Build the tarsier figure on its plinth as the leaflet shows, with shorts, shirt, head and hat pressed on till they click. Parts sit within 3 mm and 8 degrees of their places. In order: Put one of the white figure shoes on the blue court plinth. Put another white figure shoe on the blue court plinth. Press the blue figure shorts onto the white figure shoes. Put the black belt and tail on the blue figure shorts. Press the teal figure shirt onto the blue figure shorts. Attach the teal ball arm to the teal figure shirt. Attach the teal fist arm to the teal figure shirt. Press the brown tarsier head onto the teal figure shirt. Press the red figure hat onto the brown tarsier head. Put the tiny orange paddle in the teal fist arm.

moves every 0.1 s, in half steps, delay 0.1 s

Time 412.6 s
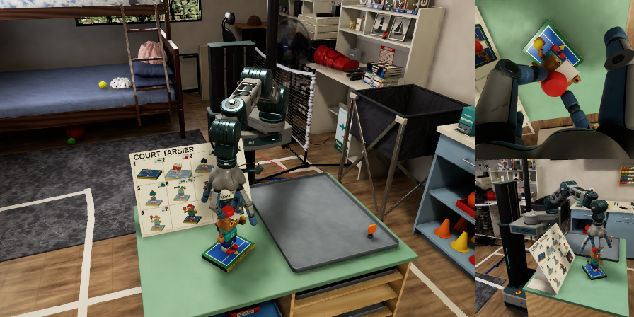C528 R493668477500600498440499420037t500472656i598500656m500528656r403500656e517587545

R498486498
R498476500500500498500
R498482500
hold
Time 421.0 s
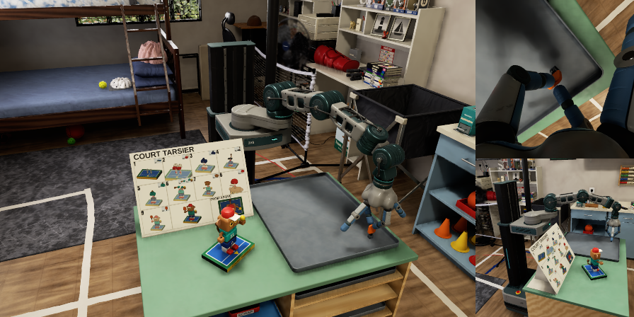C528 R617696495500600500531500405009t500485655i620500642m500512654r380500642e580610553

R500504500m500501503
R500506500t500504500m500497501
R500506500t500505500m500495500
Rt500505500m500495500
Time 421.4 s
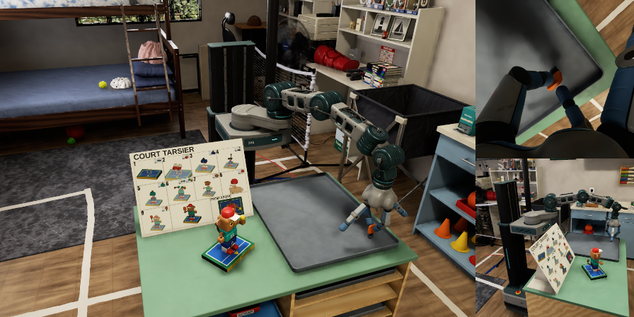C528 R617697495500600500531500405011t500485657i624500638m500515658r376500638e580611553

Rt500505500m500495500
Rt500505500m500494500
Rt500502499m500496498
R500496500t500505496i498500502m500490494r504500503
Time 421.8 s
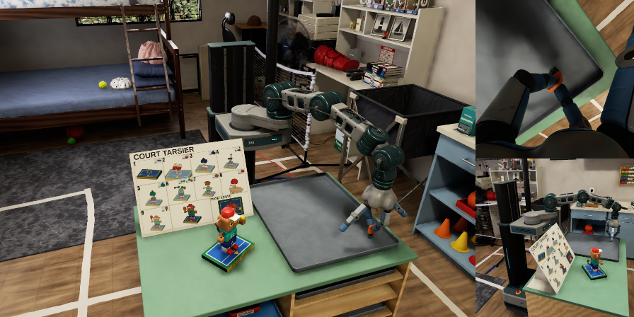C528 R617697495500600500531500405003t500490658i624500638m500511659r376500638e580611553

R500480500t500509494i494500505m500485490r507500506
R498458500t500510494i493500506
R490442497496500499500i493500506m500486492r507500505e496460517
R477434491491500495500i493500505r507500505e487446526
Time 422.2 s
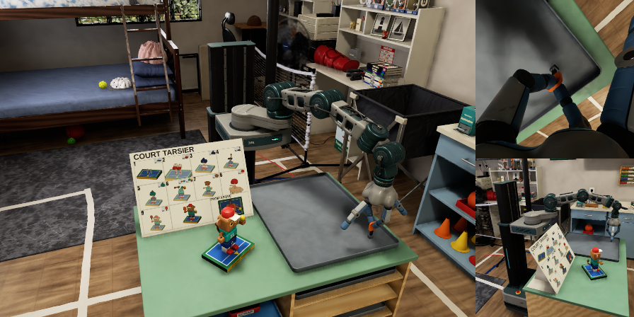C528 R617691495501600500531499405001t500490657i619500643m500510657r382500643e580605555

R453432482484496488500i493500505r507500505
R428434473478492485500i493500505r507500505
R413442467474490487500i493500505r507500505
R411450465472490489500i493500505r507500504
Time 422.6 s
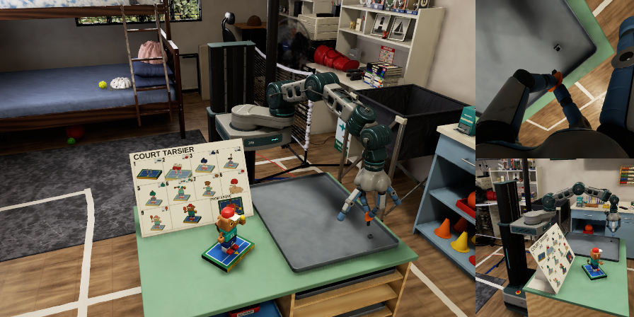C528 R606677490510599486534484407001t500490657i611500649m500510657r390500649e571589562

R407458463475490493500r507500504
R403462466477488497500i498500501r507500504e448470523
R403466466480488502500i502500499r507500504
R403470466485488506500
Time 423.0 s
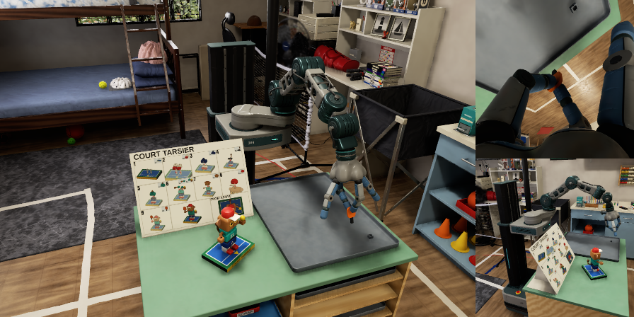C528 R586668482516594470541466415001t500490657i605500653m500510657r398500654e559581568

R401474466489488507500i500500499
R399474466493490511500i501500499
R400476470496490513500
R400478470496488513500i496500502
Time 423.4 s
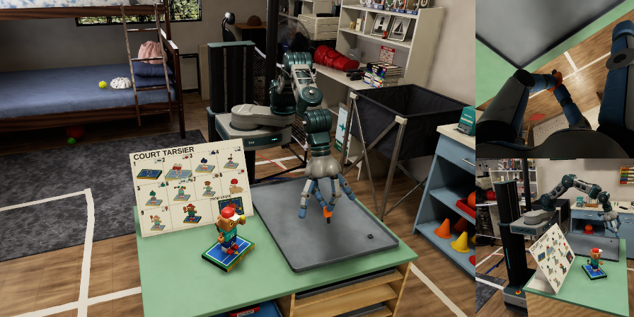C528 R564662475513592464550462422001t500490657i607500651m500510657r402500656e550578566

R396482473496488513500e460504487
R396482477498488512500
R397484481500488512500i495500502
R395488479500488512500
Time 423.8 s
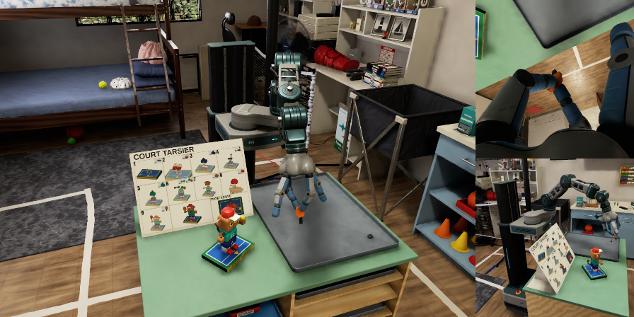C528 R542658469508592462561466428001t500490657i603500653m500510657r402500656e541578562

R393492481506488513500i495500502
R393494485512488513500
R393496485518488512500
R393500485524488511500
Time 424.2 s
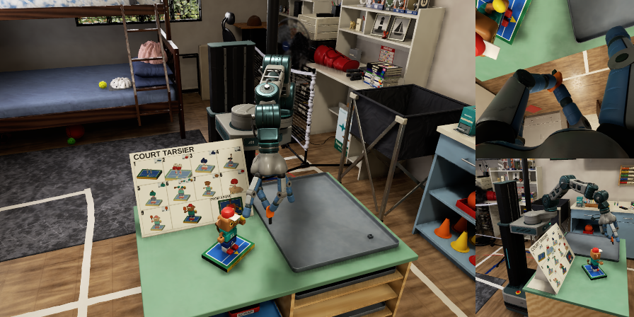C528 R519657466502595468570476433001t500490657i598500655m500510657r402500656e530581554

R396508487529488508500e435544428
R400518488533490504500e426556421
R408530489532492502500
R422540490530492500500
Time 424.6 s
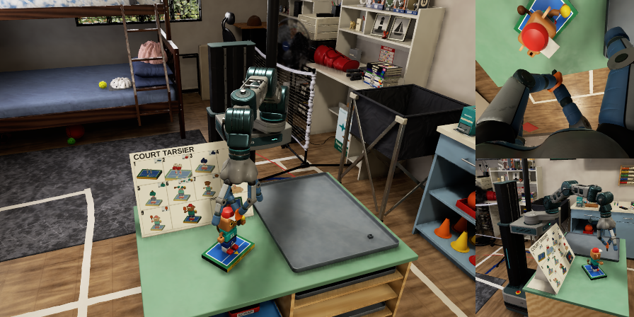C528 R497659464499600490577494436001t500490657i598500655m500510657r402500656e515591538

R451546494522496497500
R478544499510500499500
R496526500
R502508500
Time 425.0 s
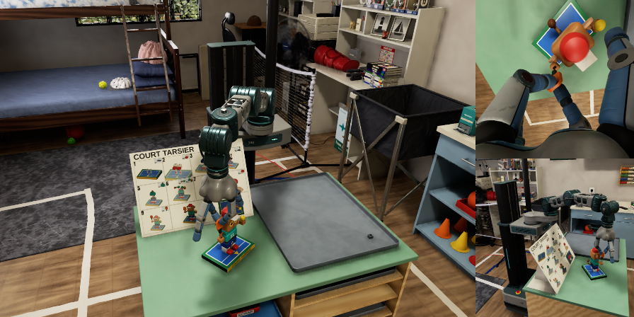C528 R487668464501600504578502438001t500490657i598500655m500510657r402500656e507599531

R498502500500500500500
R498500500
hold
hold
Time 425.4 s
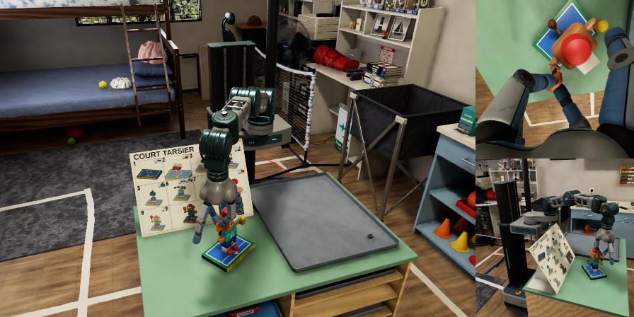C528 R487668464501600504578502438001t500490657i598500655m500510657r402500656e507600530

R500502500500498498500
R500506500500496496500
R498508500500496498500
R498510500
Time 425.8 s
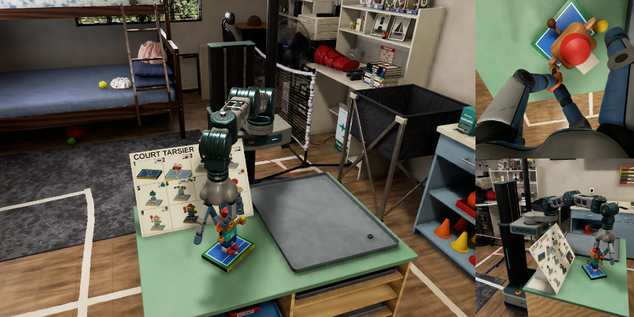C528 R488669464502600504579501439001t500490657i598500655m500510657r402500656e506600531

R502512500
R500512500
hold
R500502500
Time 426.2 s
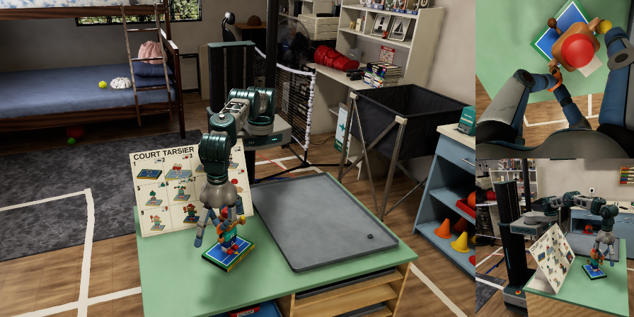C528 R487672464502600504580501440001t500490657i598500655m500510657r402500656e506601530

hold
hold
R500508500
R500516500
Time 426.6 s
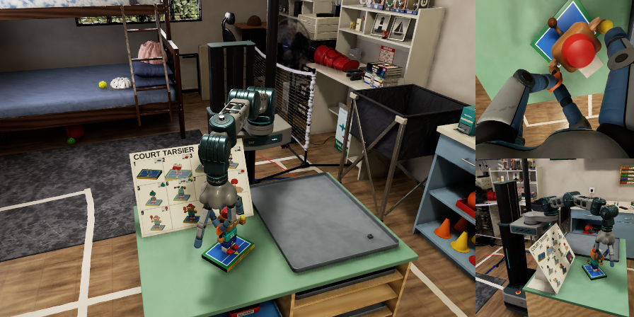C528 R487672463502600504580501440001t500490657i598500655m500510657r402500656e506601530

R500512500
R500504500
hold
hold
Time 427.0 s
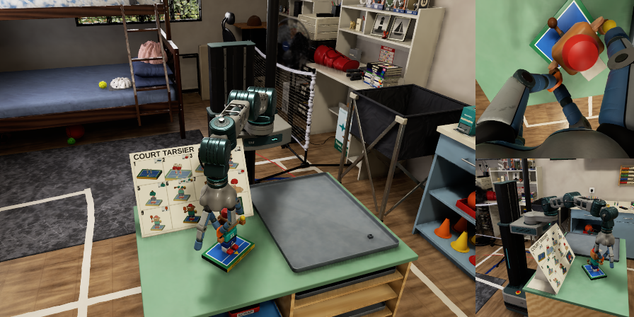C528 R487674464502600504580501440001t500490657i598500655m500510657r402500656e506602530

R500502500t500505498m500492496
Rt500499500m500501500
Rt500498500m500502500
R500498500t500496500m500504500
R500480500t500495500i508500496m500505500r492500496
R500460500t500495500i514500492m500505500r485500491
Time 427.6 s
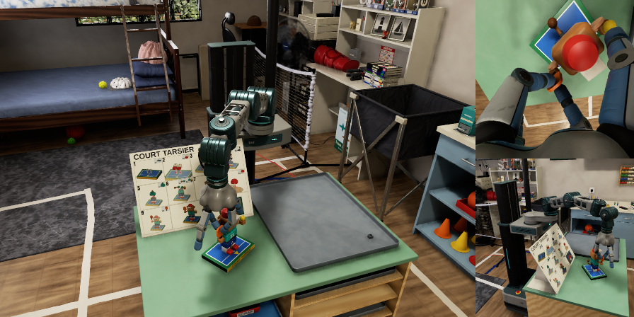C528 R487673464502600504580501440009t500486657i599500655m500514657r401500656e506601530

R500444502494500501500t500497500i515500491r482500488e508476517
R499438508488500501500i517500489r483500488
R498432518478500505500i514500490r488500491
R494434531474500505500i510500492r492500493
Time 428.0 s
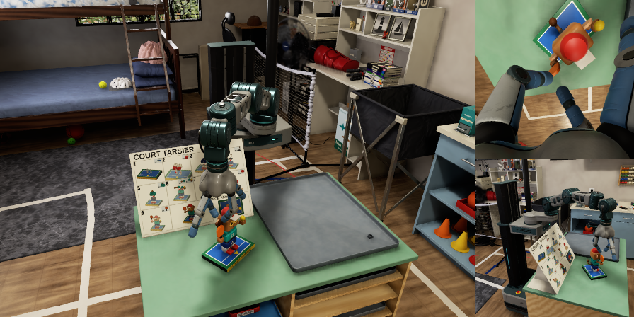C528 R487660465500600494580497440015t500483657i618500643m500517657r381500643e510592537

R491434543480500504500i505500495r495500496
R490436548488500503500
R491452539482500502500
R496468531474500503500i501500499
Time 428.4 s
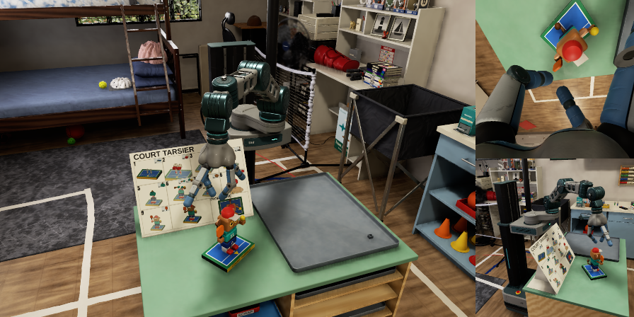C528 R485647473497598480580490441015t500483657i623500639m500517657r376500638e516580553

R499478524470500504500
R498486516472500503500
R497494508482500502500
hold
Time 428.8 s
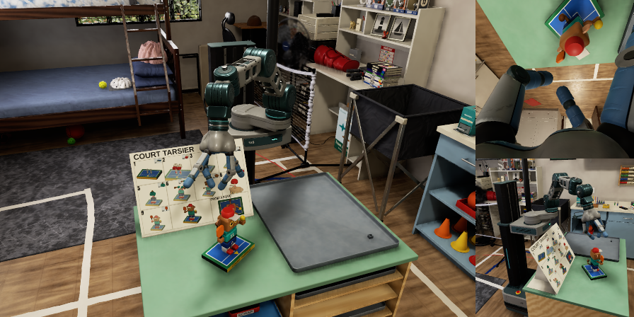C528 R485644477495592461580481444015t500483657i624500638m500517657r376500638e520574565

hold
hold
hold
hold
